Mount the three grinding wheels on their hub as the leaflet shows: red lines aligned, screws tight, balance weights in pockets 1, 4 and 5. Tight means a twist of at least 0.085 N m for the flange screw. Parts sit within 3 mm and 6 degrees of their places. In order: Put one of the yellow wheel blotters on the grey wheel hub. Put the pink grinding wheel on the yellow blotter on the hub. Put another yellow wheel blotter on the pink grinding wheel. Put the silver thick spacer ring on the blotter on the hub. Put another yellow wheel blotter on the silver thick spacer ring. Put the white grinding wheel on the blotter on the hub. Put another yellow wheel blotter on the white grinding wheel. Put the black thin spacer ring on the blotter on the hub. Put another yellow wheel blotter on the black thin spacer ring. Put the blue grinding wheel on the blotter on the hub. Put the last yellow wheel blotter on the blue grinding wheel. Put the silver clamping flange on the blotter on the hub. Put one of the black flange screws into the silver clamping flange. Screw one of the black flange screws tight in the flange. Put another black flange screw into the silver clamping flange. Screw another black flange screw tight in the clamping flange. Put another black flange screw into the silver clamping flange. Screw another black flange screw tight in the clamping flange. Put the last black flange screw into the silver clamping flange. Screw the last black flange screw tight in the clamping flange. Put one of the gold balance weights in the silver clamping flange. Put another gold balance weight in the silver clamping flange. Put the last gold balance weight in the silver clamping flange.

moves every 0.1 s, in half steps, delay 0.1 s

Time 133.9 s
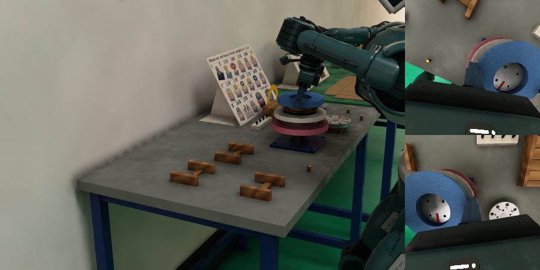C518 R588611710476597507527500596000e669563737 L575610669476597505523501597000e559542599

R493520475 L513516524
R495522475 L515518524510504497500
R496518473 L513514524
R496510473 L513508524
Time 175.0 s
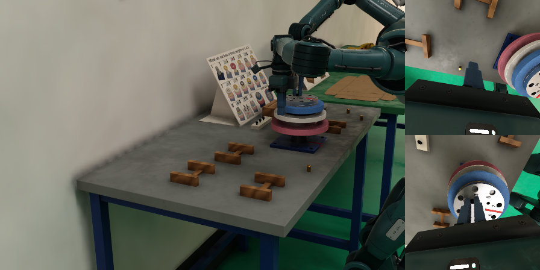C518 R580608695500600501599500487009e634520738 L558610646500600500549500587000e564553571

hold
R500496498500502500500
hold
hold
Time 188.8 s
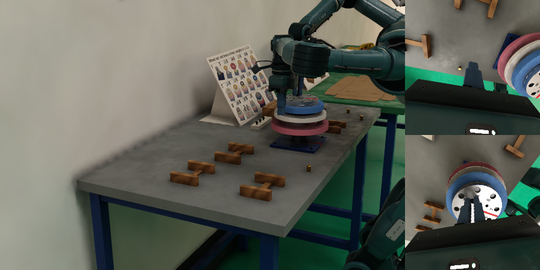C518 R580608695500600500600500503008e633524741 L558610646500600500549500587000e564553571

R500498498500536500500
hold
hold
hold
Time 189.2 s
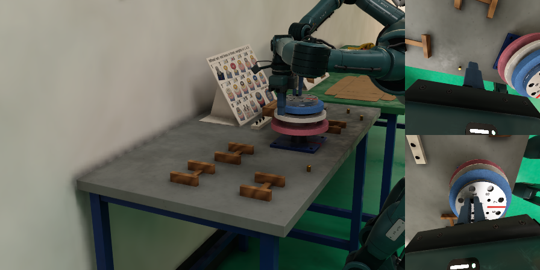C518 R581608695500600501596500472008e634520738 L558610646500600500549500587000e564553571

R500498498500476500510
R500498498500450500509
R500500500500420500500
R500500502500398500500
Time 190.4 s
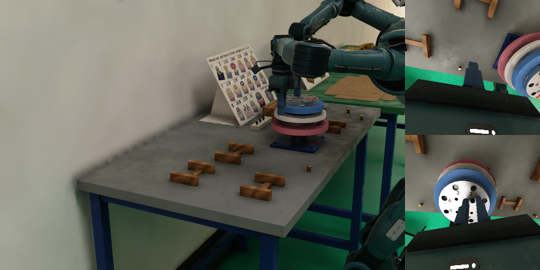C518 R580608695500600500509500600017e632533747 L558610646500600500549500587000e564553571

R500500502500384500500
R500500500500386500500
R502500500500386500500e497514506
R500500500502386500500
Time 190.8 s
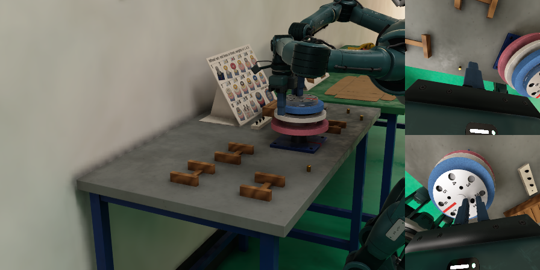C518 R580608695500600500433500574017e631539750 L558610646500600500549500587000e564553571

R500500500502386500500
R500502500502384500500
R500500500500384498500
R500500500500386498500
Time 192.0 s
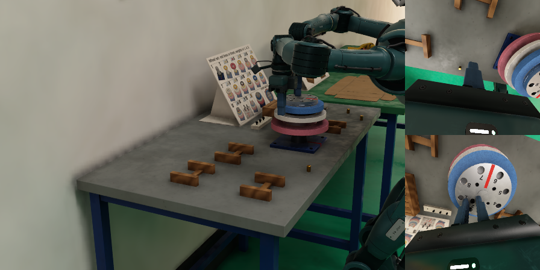C518 R581608695500600500507500400017e630549753 L558610646500600500549500587000e564553571

R500500500500462500500
hold
hold
hold
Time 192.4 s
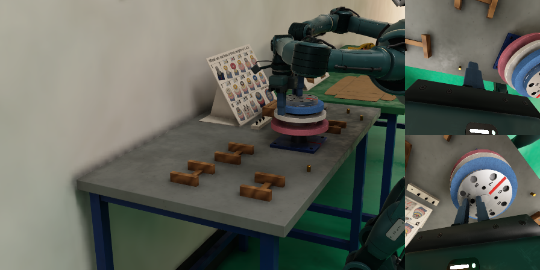C518 R580608695500600500539500408017e629550753 L558610646500600500549500587000e564553571

R500500500500500500483
hold
hold
hold
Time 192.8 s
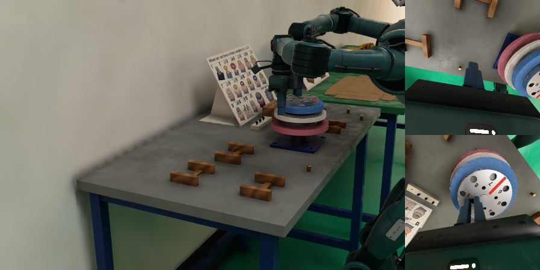C518 R580608695500600500539500408009e629550753 L558610646500600500549500587000e564553571

R500500500500516500500
R500500500500542500500
R500500500500570500500
R500500500500594500500
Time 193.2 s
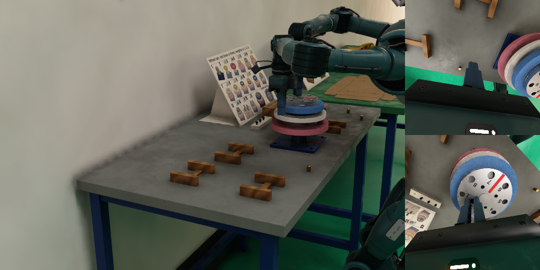C518 R580608695500600500526500403008e629549753 L558610646500600500549500587000e564553571

R500500500500608502500
R500500500500614502500e503480496
R500500500498616500500
R500500500498616500500
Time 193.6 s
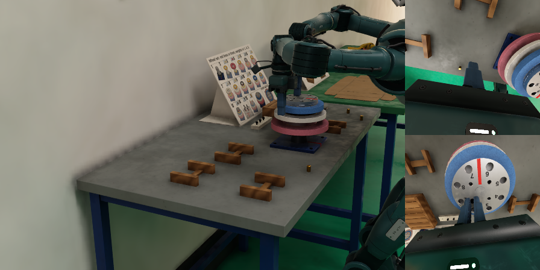C518 R580608695500600500454500411008e630547752 L558610646500600500549500587000e564553571

R500500500498616500500
R500500500500616500500
R500498500500616500500e503478494
R500498500500616500500
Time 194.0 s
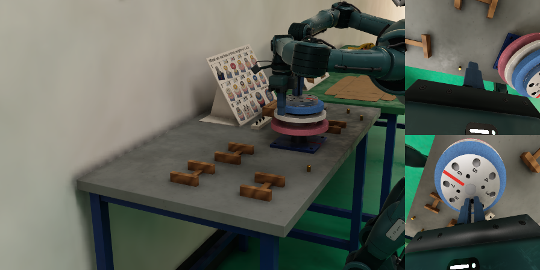C518 R580608695500600500403500475008e630544751 L558610646500600500549500587000e564553571

R500498500500616502500
R500498500500616502500
R500498500498616500500e505476493
R500498500498614500500
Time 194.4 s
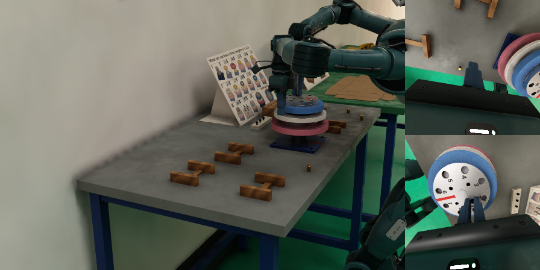C518 R580608695500600500417500555008e631540750 L558610646500600500549500587000e564553571

R500498500500616500500
R500498500500616500500
R500498500500616500500
R500498498500616500500
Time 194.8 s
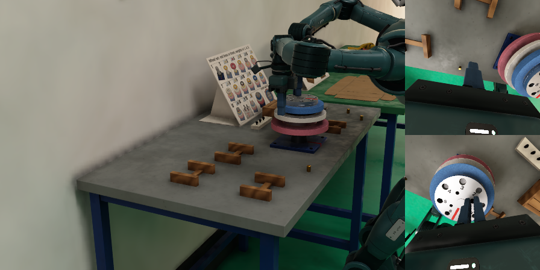C518 R580608695500600500485500599008e631535748 L558610646500600500549500587000e564553571

R500498498500616500500e504470484
R500498498498616502500
R500498498498600502500
R500500500500490500500
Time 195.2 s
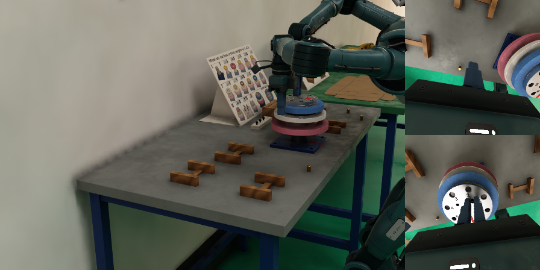C518 R580608695500600500563500577008e632530746 L558610646500600500549500587000e564553571

hold
hold
hold
hold
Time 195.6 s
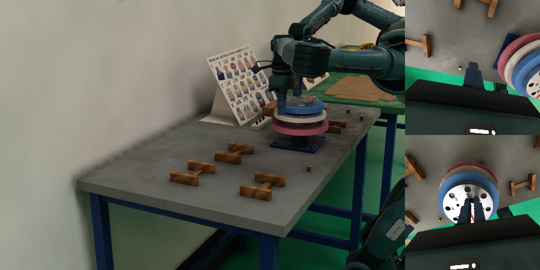C518 R581608695500600500560500580008e632531746 L559610646500600500549500587000e564553571

R498500500500514500500
R498500500500528500500
R498500500500530500500
R500500500500526500500
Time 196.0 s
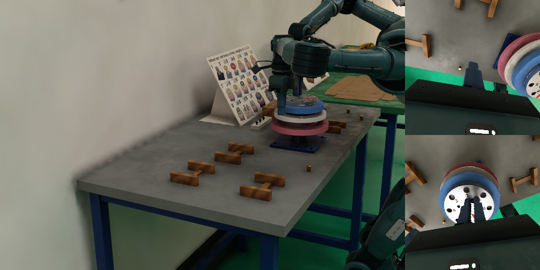C518 R580608695500600500569500572008e632530746 L558610646500600500549500587000e564553571

hold
R500500500500506502500
hold
hold
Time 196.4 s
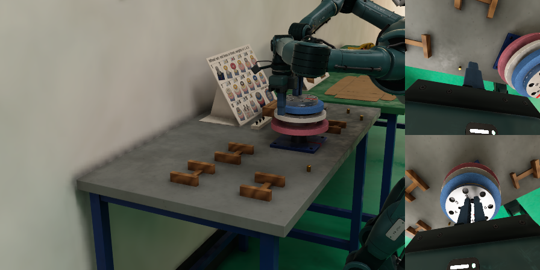C518 R580608695500600500575500566009e632529745 L558610646500600500549500587000e564553571

R500500500500500500510
hold
hold
hold
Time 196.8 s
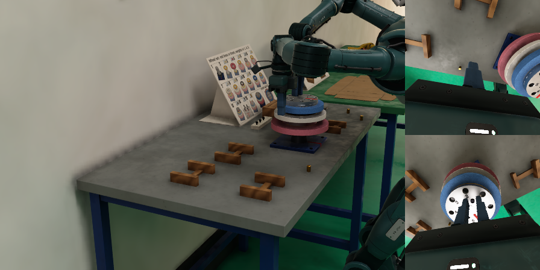C518 R580608695500600500575500566019e632529745 L558610646500600500549500587000e564553571

R500498500
R500494500
R500486502
R497480508500492500500 L498500500
R491478519500480500500 L498500498
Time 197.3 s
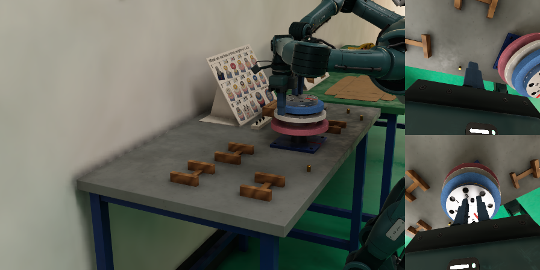C518 R580607695500600500575500566019e633529745 L558610646500600500549500587000e564553571

R484490542500462500500 L498500498
R477504564500444498500 L498500498
R474514575500434498500 L496500499
R471514577500432500504e508530529 L496500497
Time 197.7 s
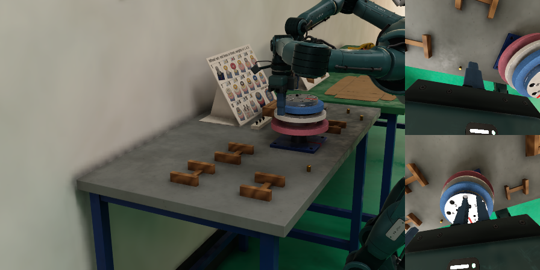C518 R577604703500600500556500583019e634531750 L558610646500600500549500587000e564553571

R471514577502432502500
R471514577502430500500 L498500498
R472518575502430500500 L496500497
R472520573500430500500
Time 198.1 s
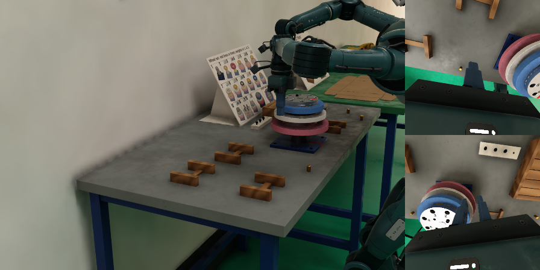C518 R571607719500600500510500599023e636538756 L558610646500600500550500587000e564553571

R475524569500432500500 L498500498
R475532565502432500500 L498500498
R478542562502430500500 L496502497
R478548558500430500500
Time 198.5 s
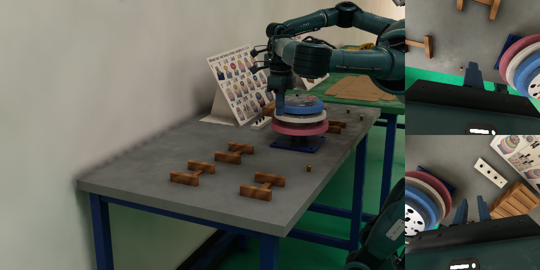C518 R565613734500600500462500592023e636546759 L557610645500600500549500587000e564553570

R481554554500430500500 L498500498
R481560548502430502500 L498500498
R482566544502432502500 L498500498
R484566542502436500500 L498500498
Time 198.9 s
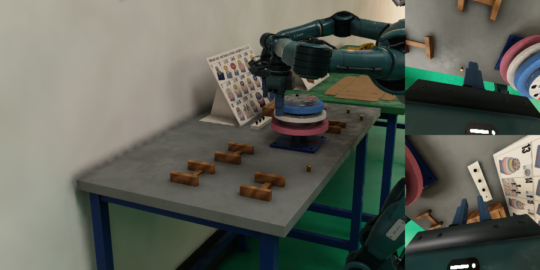C518 R561624745500600500422500562023e634555759 L556610645500600500549500587000e564553570

R487562535500448500500 L498500500
R491554525500462500500 L498500500
R494540515502478500500 L498500500
R497526506 L498500498500498500500
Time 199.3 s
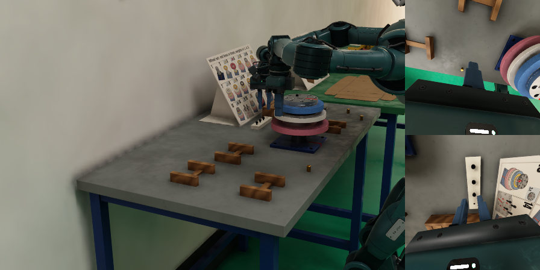C518 R558637752500600499404501529023e631564757 L556610644500600500549500587000e564553569

R500514500
hold
hold
hold
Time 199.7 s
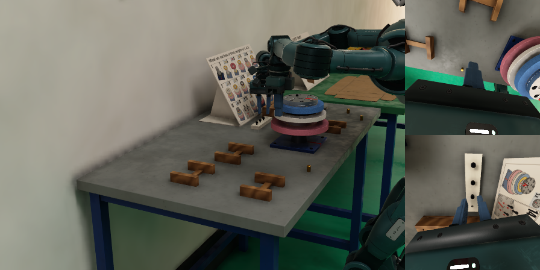C518 R558641753500600500403500525023e631566756 L556610644500600500549500587000e564553569

R500502500
R500508500
R500518500
R500524498
R500522498
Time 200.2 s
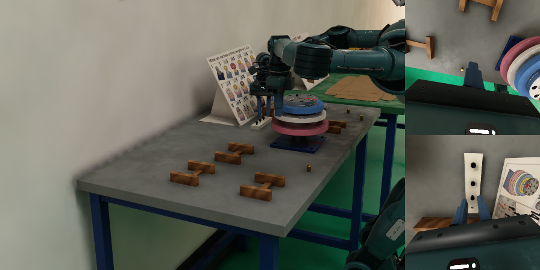C518 R558643753500600500403500525023e631567756 L556610644500600500549500587000e564553569

R500514500
R500506500
hold
R500500500500500500478
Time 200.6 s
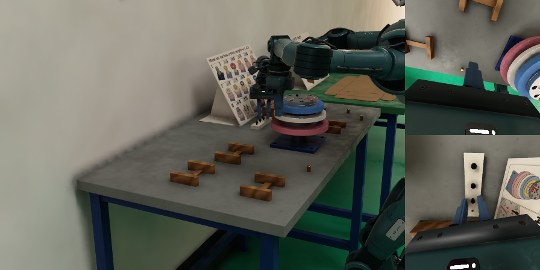C518 R558646753500600500403500525023e630569756 L556610644500600500549500587000e564553569

hold
hold
hold
hold
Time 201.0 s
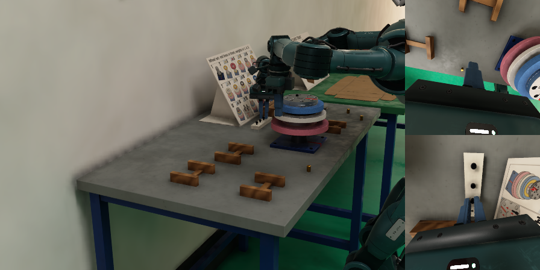C518 R558646753500600500403500525009e630569756 L556610644500600500549500587000e564553569

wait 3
R500494500
R500484498500498500500
R503464494500492500500
R506446487500482500500e510462513
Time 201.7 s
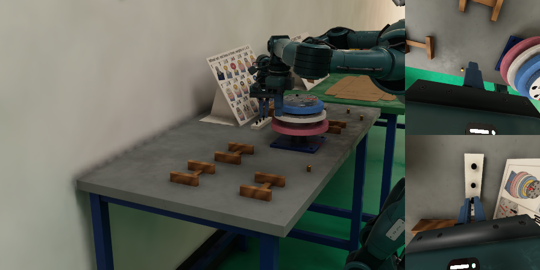C518 R558644753500600500403500524009e631568756 L556610644500600500549500587000e564553569

R509432475500464500500e514454514
R513424463500448500500e513448512
R516420456500436500500e517452512
R517420452500432498500
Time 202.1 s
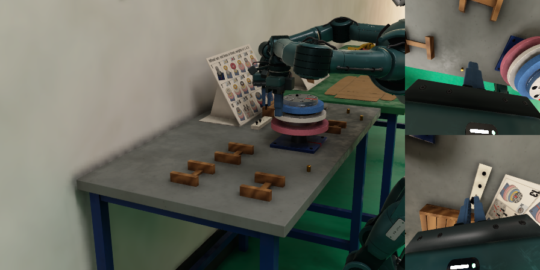C518 R560629747499600501400499495009e633559759 L556610644500600500549500587000e564553569

R517422452500430498500
R517422452500430498500
R519426450500432498500
R519430448498432500500
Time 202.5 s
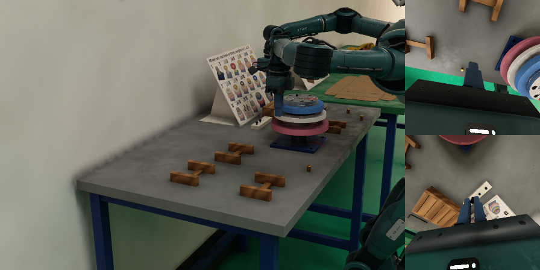C518 R564612737499600501415500447009e636551760 L556610644500600500549500587000e564553569

R520440442498430500500
R522450438500430500500
R523464431502432498500
R526476425500432498500e492482485
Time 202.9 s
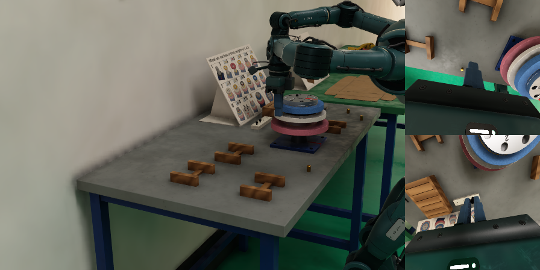C518 R569600725499600500452500412009e637545759 L556610644500600500549500587000e564553569

R527486419500430498500
R530494415500430500500
R532500411500430500500
R532502411500432500500
